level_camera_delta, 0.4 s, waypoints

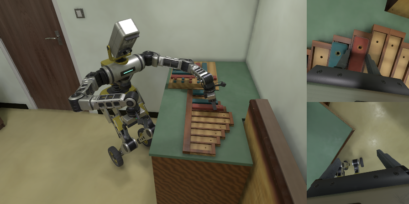R -141 753 763, 0 100 0, -77 0 -64, 110. L 343 826 1036, 30 95 -5, -17 0 -99, 47. Base. Camera 1652, -4 60 80, 100 7 0

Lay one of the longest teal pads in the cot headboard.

R500500500 L503456535500510501500 B500500500
